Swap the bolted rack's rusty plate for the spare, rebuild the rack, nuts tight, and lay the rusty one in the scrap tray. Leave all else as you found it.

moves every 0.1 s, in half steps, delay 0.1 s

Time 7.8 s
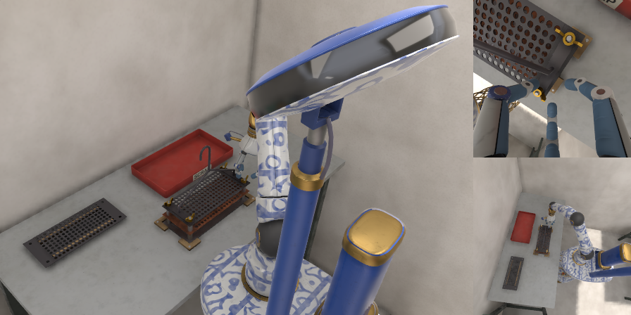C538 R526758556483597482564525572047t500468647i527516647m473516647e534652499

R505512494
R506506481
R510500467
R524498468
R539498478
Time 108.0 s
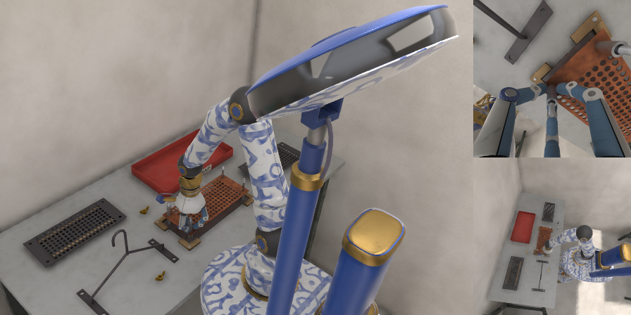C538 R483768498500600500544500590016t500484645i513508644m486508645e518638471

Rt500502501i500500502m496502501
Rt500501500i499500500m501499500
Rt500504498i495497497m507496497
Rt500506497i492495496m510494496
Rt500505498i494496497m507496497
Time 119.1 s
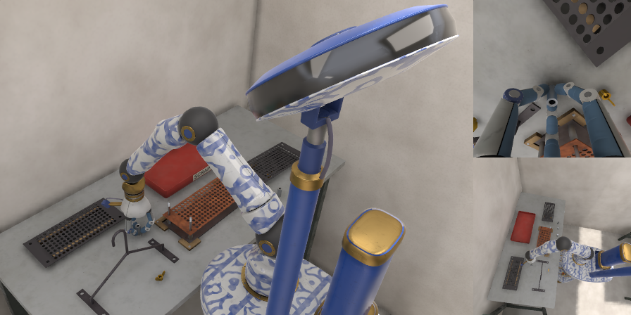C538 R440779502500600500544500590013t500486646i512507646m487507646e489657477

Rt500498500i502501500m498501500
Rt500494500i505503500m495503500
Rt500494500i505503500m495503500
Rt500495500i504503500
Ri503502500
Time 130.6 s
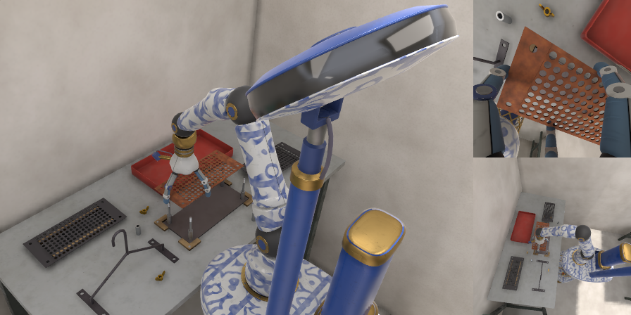C538 R474750524499600499565501576142t500423647i571537646m429537646e516640474

R444514552
R457512542
R470508531
R484504516
hold
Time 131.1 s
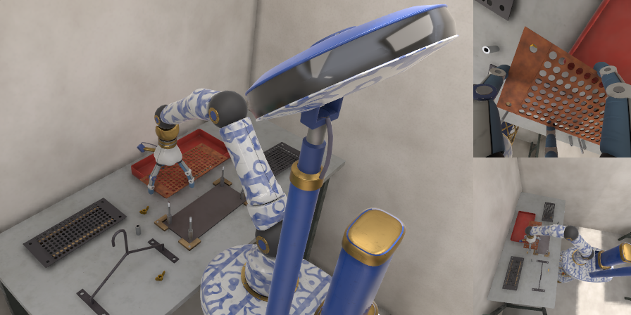C538 R461754536500600498565501576142t500423647i571537646m429537646e506649484

R500498500
hold
hold
hold
B500497500
B500487501
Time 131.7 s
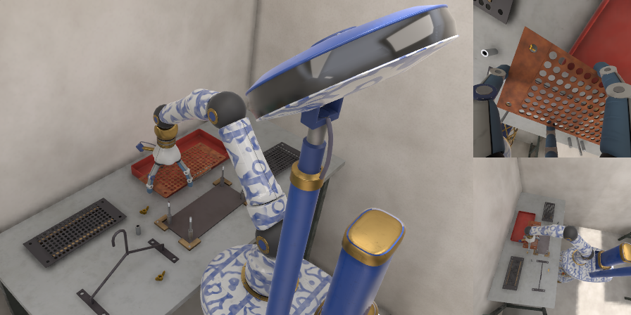C538 R460754537499600499565501576142t500423647i571537646m429537646e506650485

B500474502
B500462502
B500454502
B500452503
B500455503
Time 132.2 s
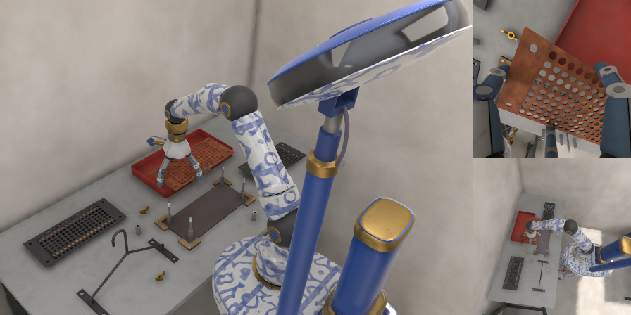C538 R469754548499600499565501576142t500423647i571537646m429537646e515650495

B500462502
B500474501
R498498498502500498500 B500488501
hold
hold
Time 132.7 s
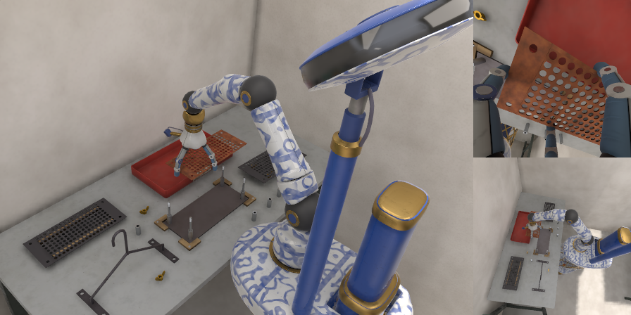C538 R480754560499600499564501577142t500423647i571537646m429537646e526650508

hold
hold
hold
hold
R489504513500500500500
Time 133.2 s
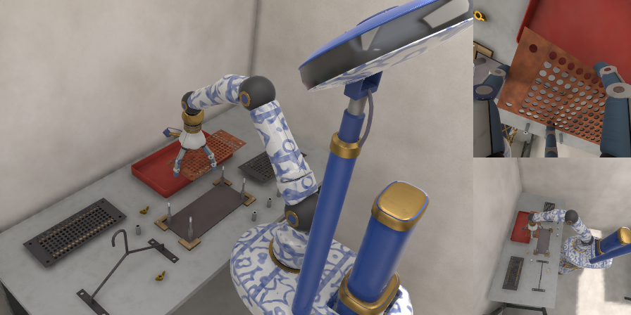C538 R479754560500600500564501577142t500423647i571537646m429537646e526650507

R477512526
R466520539498502502500
R459522546496502504500
R452526555495502506500
R445528558495502506500
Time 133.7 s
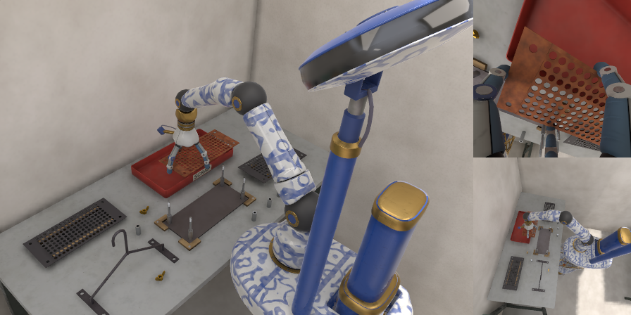C538 R471758568498600496565504576142t500423647i571537646m429537646e521658514

R450526555497502506500
R457524548498500504500
R466518537500500504500
R475514525
R486506515
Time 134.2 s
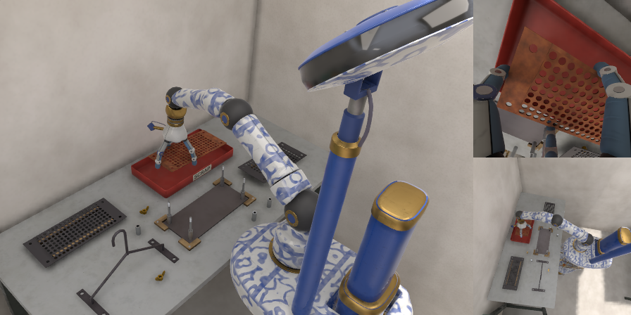C538 R460765581494600493565509575142t500423647i571537646m429537646e514678525

hold
hold
hold
hold
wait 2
R500516504500502500500
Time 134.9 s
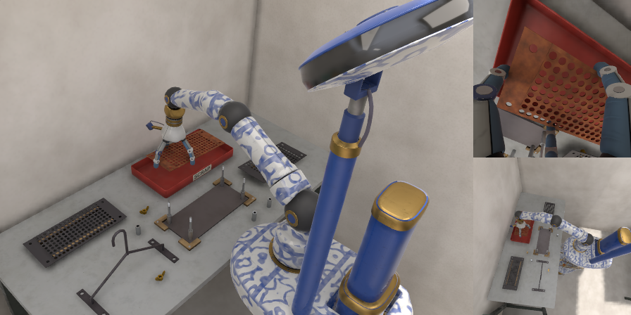C538 R459765582494600493565509575142t500423647i571537646m429537646e513681526

R499534506
R500550504
R500552500
R500544500
R500532500
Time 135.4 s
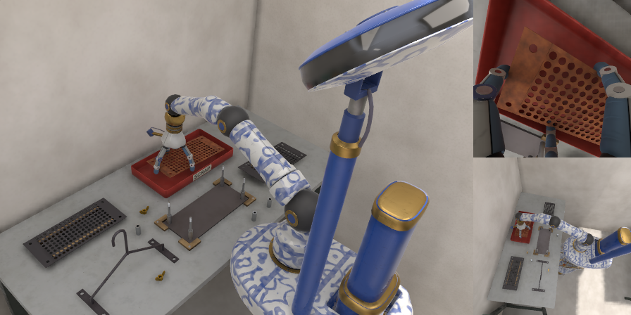C538 R458775583493600493566510575142t500423647i571537646m429537646e512687528

R500516500
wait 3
R500498500500500500500t500503501i469493506m532493506
Rt500501500i500500501m500500501
Rt500499500i500501500m499501500
Rt500498500i500501500
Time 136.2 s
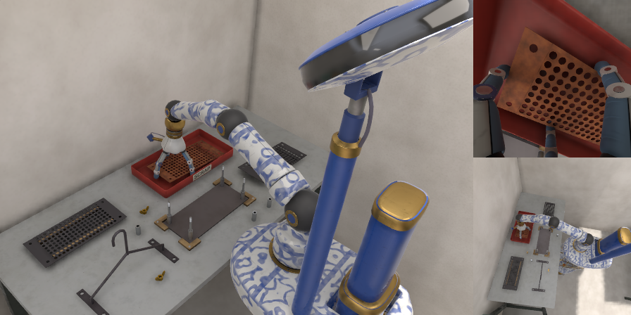C538 R458779583493600493566510575142t500423647i573538646m427538646e512689528

Rt500497500i500501500m500501500
Rt500497500i501501500m499501500
Rt500491496i505505496m495505496
Rt500490495i506506496m495505496
Rm496505497
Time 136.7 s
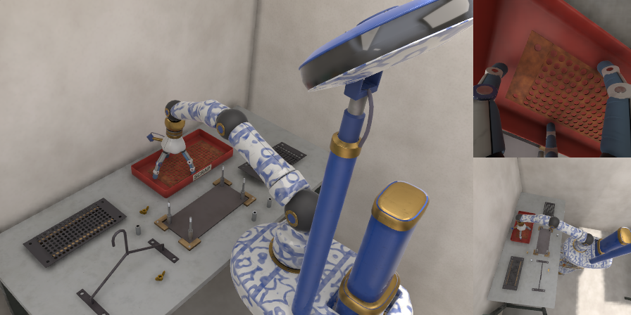C538 R458779583493600493566510575142t500415644i575541644m424542644e512689528

Ri502503498m498503498
hold
hold
hold
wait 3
R500488500
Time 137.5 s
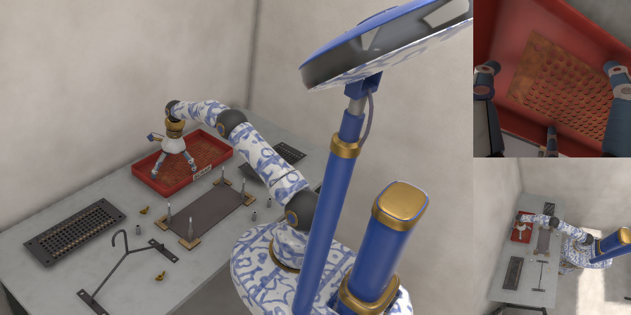C538 R458779583493600493566510575142t500409641i579546641m421545641e512689528

R500472500
R500454500
R500444500
R500448500
R500460500
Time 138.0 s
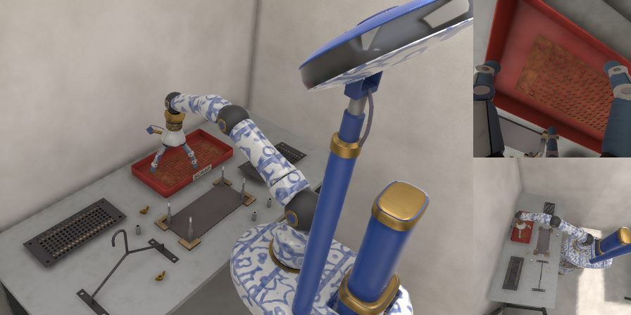C538 R458769583493600493566510575142t500409641i579546641m421545641e512685527

R500478500
R500492500
hold
hold
B500501500
B500507500
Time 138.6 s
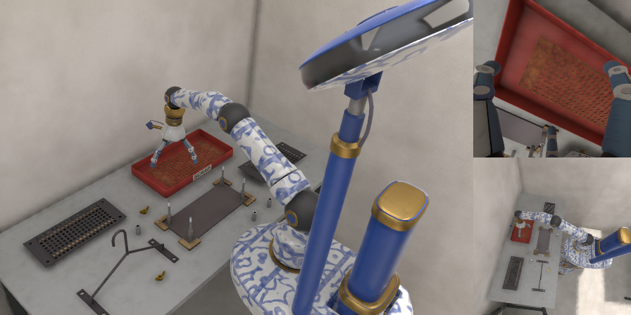C538 R458765583493600493566510575142t500409641i579546641m421545641e513683526

B500519500
B501532500
B501541500
B501546501
B500545501
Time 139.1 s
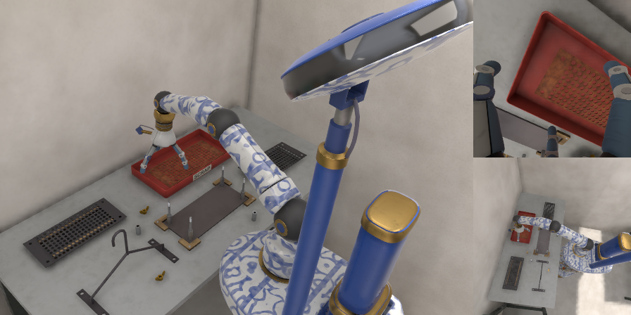C538 R449765572493600493566510575142t500409641i579546641m421545641e505683518

B500540500
B500530500
B501517500
hold
hold
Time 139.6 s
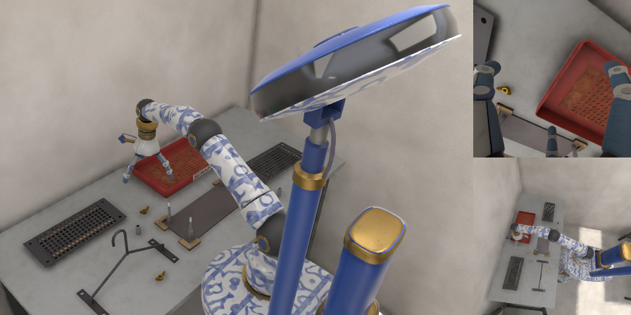C538 R438765560494600493566509575142t500409641i579546641m421545641e493683504

hold
hold
hold
hold
R488496485500480500500t500497498i502501498m498501498
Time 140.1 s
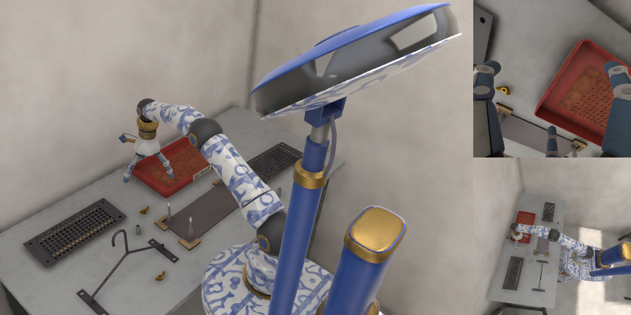C538 R438765560493600493566510575142t500409641i579546641m421545641e493683504

R473494467500458500500t500495497i504502497m496503497
R465494456502438498500t500495497i504502497
R461496454502424498500
R463498454502416498500t500499499
R467500456502414500500
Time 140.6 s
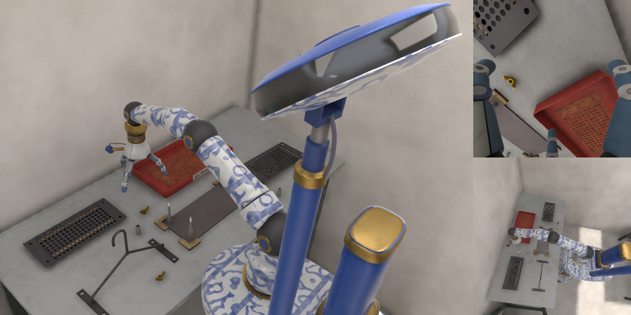C538 R431764551498600492522508597142t500404638i582548638m418548638e489683501

R468500460502416500500
R468500462502416500500
R470502463502414500500
R474502465502414500500
R472502465502414502500
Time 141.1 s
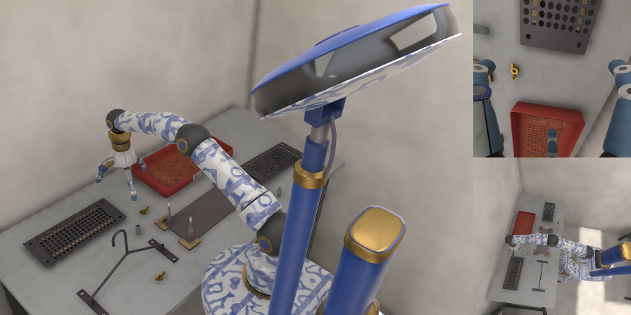C538 R423765540503600495446505584142t500404638i583548638m417548638e485683497

R472504465500416502500
R474504465500416502500
R474506465502416502500
R472506463502414502500
R470506463500416502500
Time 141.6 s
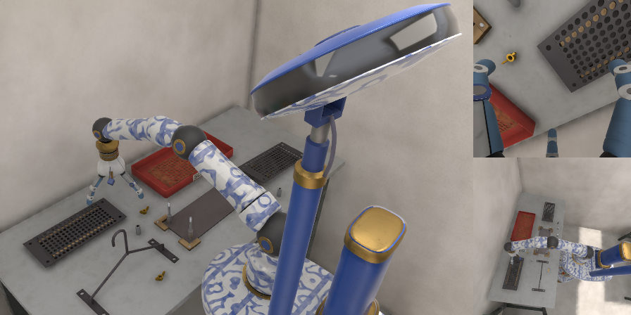C538 R416766531503600499403503522142t500404638i583548638m417548638e483683494

R470508461498416502500
R468510460500416502500
R465512456500414504500
R463514452498418502500
R468514458498434502500
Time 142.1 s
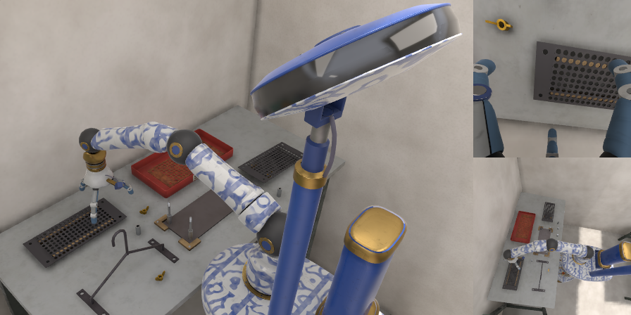C538 R407769520501600500415501447142t500404638i583548638m417548638e479684491

R473512467500454502500
R486508480500476502500
R495502493500492500500
hold
hold
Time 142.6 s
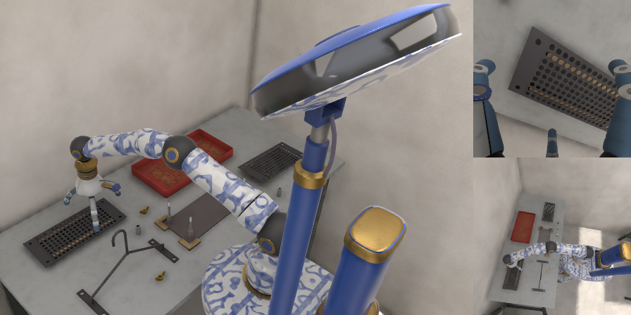C538 R402771514500600500434500425142t500404638i583548638m417548638e476688489

hold
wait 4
R500512496500500502500
R499526490
R499538488498500502500
R497542490
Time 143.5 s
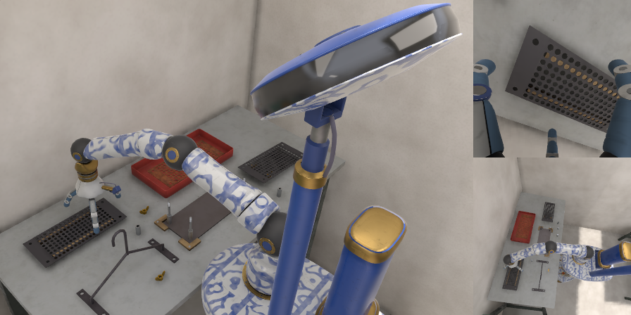C538 R402773513499600500434499425142t500404638i583548638m417548638e476688489

R499536494
R500524498
R500512498
R500504500
hold
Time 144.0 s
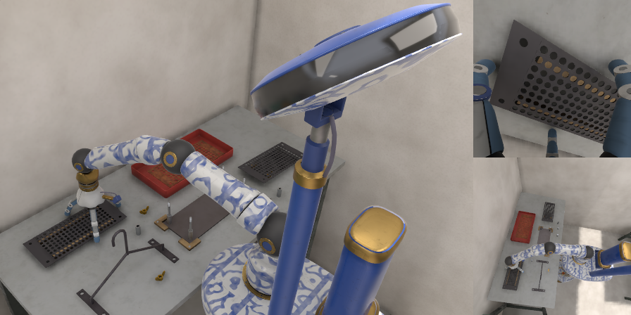C538 R402781512499600499434498425142t500404638i583548638m417548638e475692489

Rt500503503i498499502m503498503
Rt500505504i496498503m505497504
Rt500506504i496498503m506496504
Rt500506503i495497503m506496504
Rt500501500i496498503m505497503
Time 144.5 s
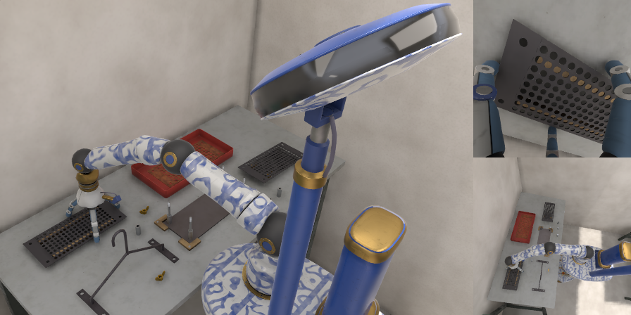C538 R402781512499600499434498425142t500409642i579546641m422545642e475692489

Ri497498503m504498503
Ri497498502m504498502
Ri495497503m504498502
Ri495497503m500499500
Rt500501501i499500500m500499500
Rt500506503i494497503m506497503
Rt500510504i488494504m513493505
Rt500512505i484491506m517491506
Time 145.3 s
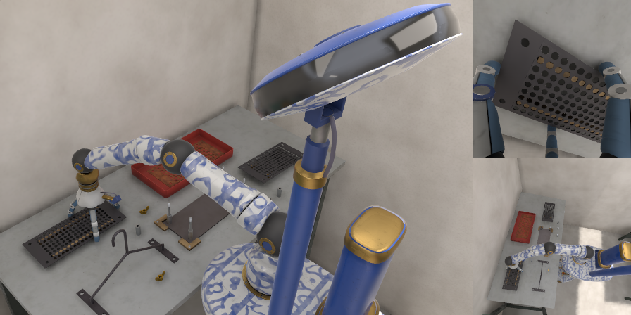C538 R402781512499600499434498425142t500411642i574542645m427542645e475692489

hold
Rt500508503i484494505m516494505
hold
Rt500506502m516495505
Rt500509503i480494506m521493506
Rt500517505i468488507m532487506
Rt500518505i466487506m534486506
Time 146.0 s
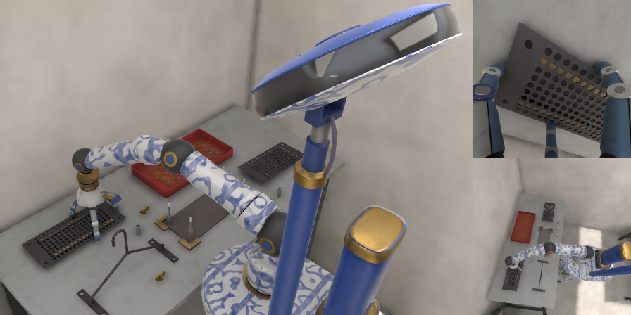C538 R402781512499600499434498425142t500416645i572539646m429539646e475692489

Ri465487506m535487505
Ri464487506m536488506
Ri464488506
Ri464489506m535490505
Rt500517504i456485505m544486505
Rt500523504i448481503m552482503
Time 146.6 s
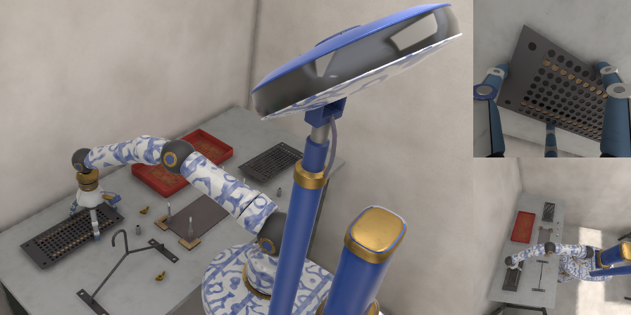C538 R402781512499600499434499425142t500421646i572538646m429537647e475692489

Ri446480503m554481502
Ri445480502m555481502
hold
Rt500520504i447482503m554483502
Rt500519504i447483503
hold
R500500498t500517503i446483502m554484502
R500498498
R500494500e505500509
R500492500t500516503i446484503m555485502
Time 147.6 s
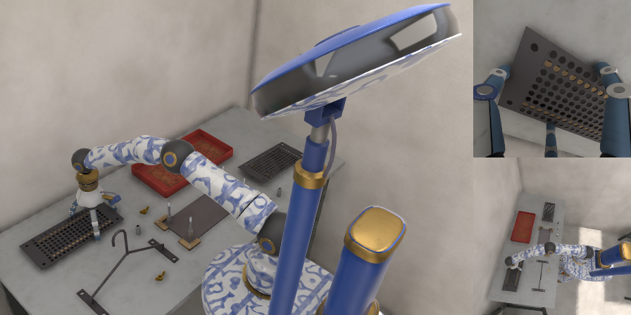C538 R402781512500600499434499425142t500424647i571538646m429537647e475691489

R500488502t500515503i445485503m555486502
R500486500t500514503
R500488500m556486502
R500492500t500513503i444486503
Rt500512502i443486502
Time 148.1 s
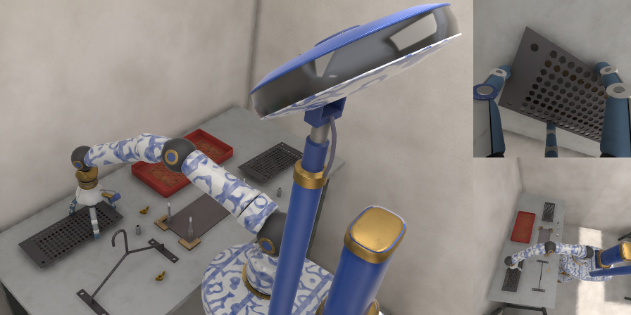C538 R402778512499600499434499425142t500424647i571538646m430538647e476690490

hold
Rt500511502
Ri442486502m557487502
Rt500510503i442487502
Rt500509502m557487501
Rm558487501
Rt500508502i441487501
R502494500i441488501m558488501
R502478502t500507502
R508460505m559488501
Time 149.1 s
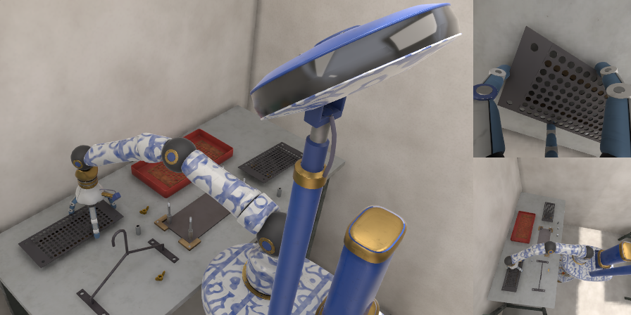C538 R402778512499600499434499425142t500423647i571539646m430538647e476690490

R524452517
R543452531
R564452541
R576456544t500507502
R584462545
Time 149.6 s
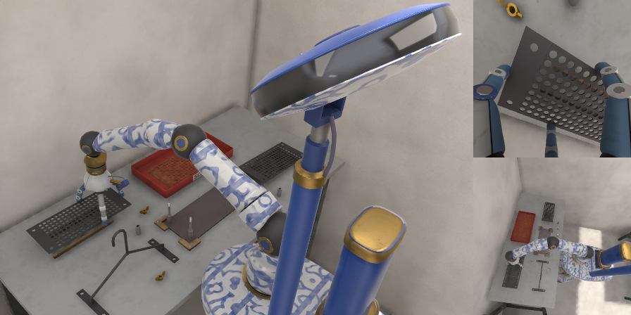C538 R410767518499600499434499425142t500423647i571539646m430538647e484679493

R588466546498500500500i440487501
R590470544
R592472540t500506501
R592476538
R595476536
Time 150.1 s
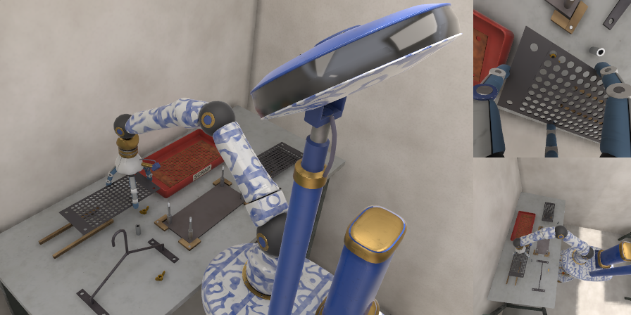C538 R433758529499600499434498425142t500423647i571539646m430538647e502664498

R597478535
R597480533498498500500
R599482531m560488501
R599484529
R598486525
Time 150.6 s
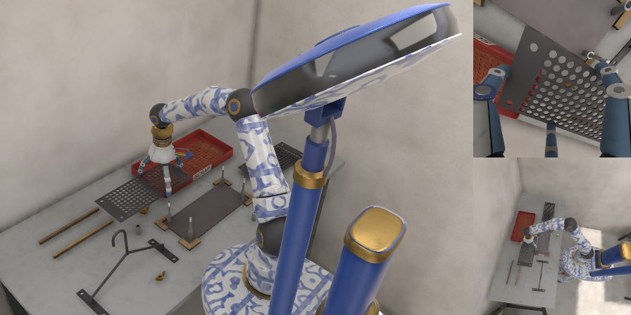C538 R459753539498600499435498424142t500423646i571539646m430538647e519653498

R598488523
R602490521e559480490
R603492519e558482488
R601498515e552482486
R599502511e548484485
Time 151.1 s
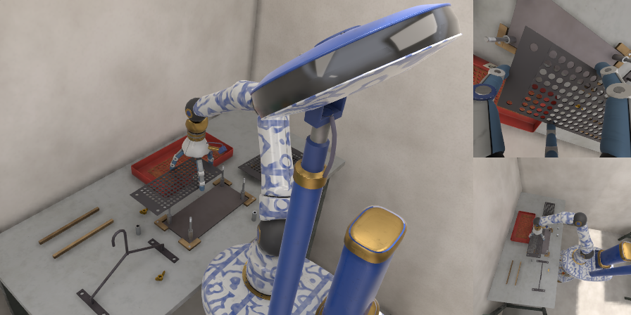C538 R485751545498600499435498424142t500423646i571539646m430538647e535647495

R590510506e541490488
R574518502i439487501
R548524501
R526526499
R510518499
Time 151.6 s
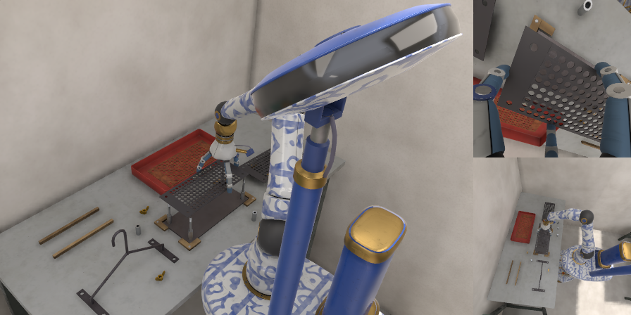C538 R506754546498600499435498424142t500423646i571539646m430538647e545645493

hold
R498500500500498500500
hold
hold
hold
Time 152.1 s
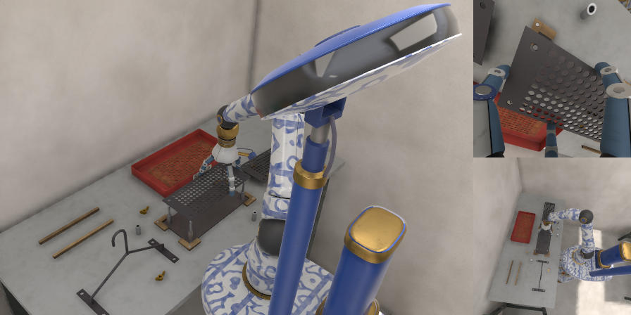C538 R508757546499600499435499424142t500423646i571539646m430538647e545645493

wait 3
R498502500
R498506500
R498508500
R500508498
R500508498
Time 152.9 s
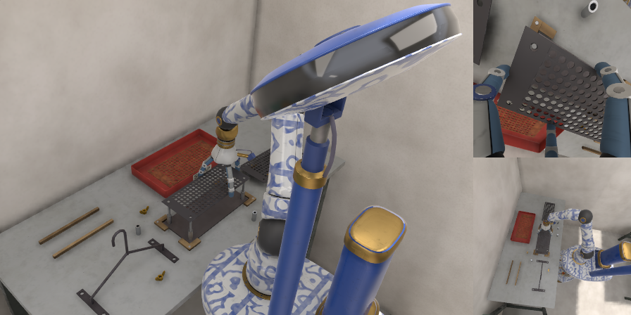C538 R507758546499600499435498424142t500423646i571539646m430538647e545646494

R500508500
hold
hold
hold
R500512500
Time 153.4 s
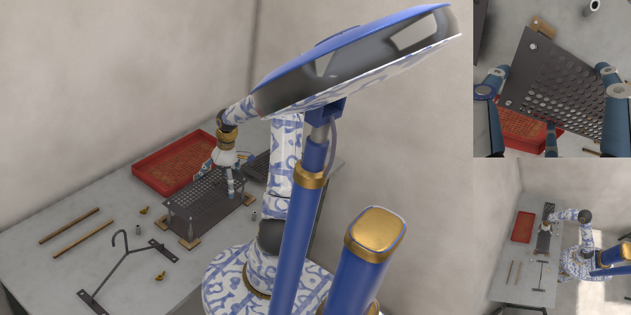C538 R507760546499600499435499424142t500423646i571539646m430538647e544647495

R500524500
R500528498
R500528498
R500528500
R500528500
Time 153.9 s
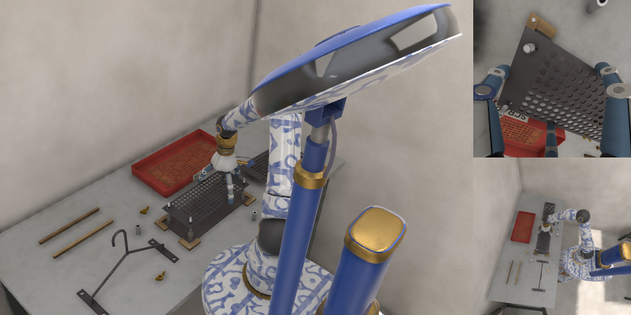C538 R507766546499600499435498424142t500423646i571539646m430538647e544649498

R500528500
R500526498
R500518500
R500510500
R500506500
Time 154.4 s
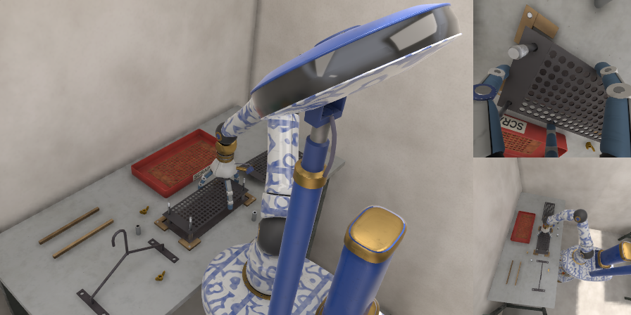C538 R507773546499600499435499424142t500423646i571539646m430538647e543652502

hold
Rt501506502
Rt501506502
Rt501506502
Rm560487501
R500502500t500504501i452485504m548485504
Rt500501500i486495504m514496504
Rt500499500i500501500m500501500
Ri501502500m499502500
Rt500499501i501502500m499502500
Rt500498501i500501500m500501500
Rt500494498i502503498m497503498
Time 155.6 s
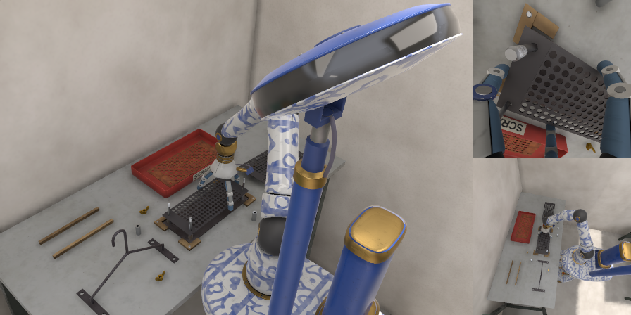C538 R507774546499600499435498424142t500421646i575540645m426539646e543653502

Rt500489494i507507494m492507493
Ri507507494m492507493
Ri503503497m496504497
Rt500498499m500501500
hold
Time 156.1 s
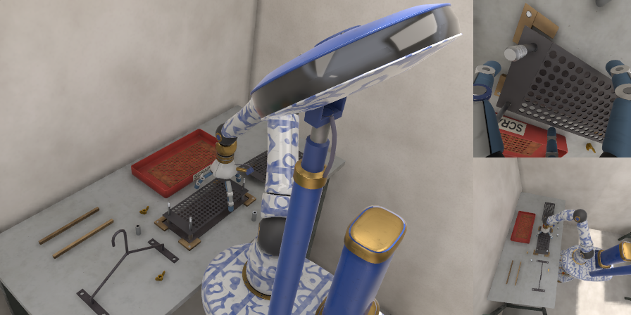C538 R507774546499600499435498424142t500409641i581547640m419546640e543653502

hold
Ri500500501
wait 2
R500484500
R500466500
R500452498
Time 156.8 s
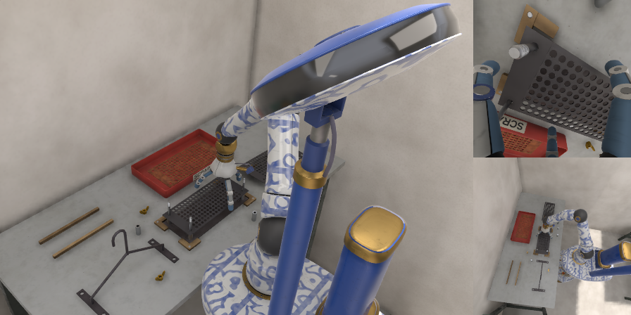C538 R507771546499600499435498424142t500408641i580546641m420546641e543652502

R500446500t500503502i495497503m503498502
R500442500t500508505i490495506m508496506
R500442500t500511505i488493505m511494505
R499442494500508500500t500510504i489494503m511494504
R501446488500520498500t500507502i491495501m510494502
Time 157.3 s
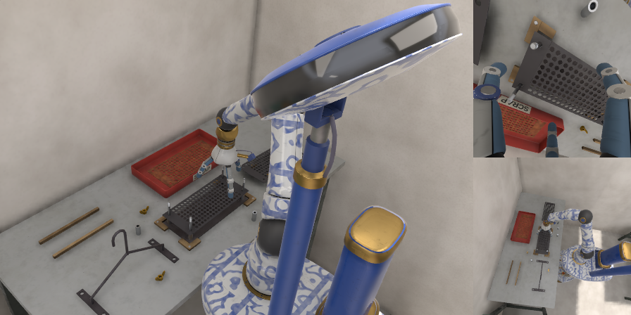C538 R507757546499600499435498424142t500418646i570540646m429541646e545646494

R505462472498532500500t500504500i490494500m510494500
R510478461498540500500t500504500i490494500m510494500
R515494457500544500500t500507500i490494500m510494500
R516504460500546500500t500510500i490494500m510494500
R520510464500546500500t500510500i490494500m510494500
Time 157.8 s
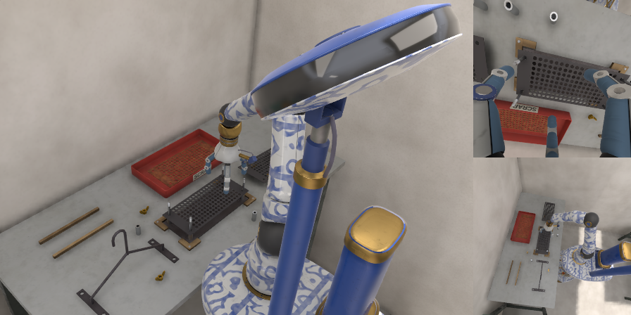C538 R510750538499600500414499449116t500428647i554531647m445532647e543639483

R522512468498548500500t500509500i490494500m510494500
R523514472498546500500t500508500i490494500m510494500
R523516476500546498500t500509500i490494500m510494500
R523516476500546498500t500509500i490494500m510494500
R524516479500546500500t500510500i490494500m511494500
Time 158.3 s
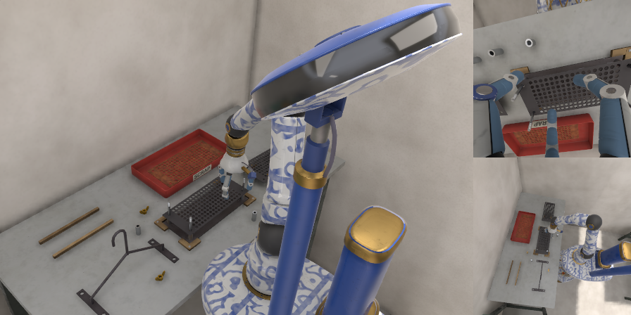C538 R515754530499600500400499491082t500443647i539522647m460523647e542636477

R526518483500544500500t500510500i489494500m511494500
R526520485498544500500t500510500i489494500m511494500
R526522485498546500500t500512500i489494500m511494500
R530522487500546500500t500512500i495497500m505497500
R532522487500546498500t500513500i495497500m505497500
